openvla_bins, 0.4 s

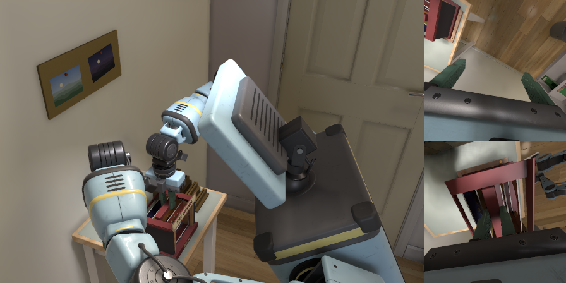R -139 195 1240, 2 85 52, 92 18 -34, 19. L -222 213 929, -3 85 53, -8 53 -84, 110. Base. Camera 1770, 3 -85 -53

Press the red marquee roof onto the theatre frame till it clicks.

130 131 128 131 124 133 1 128 128 128 128 128 128 255 128 128 128
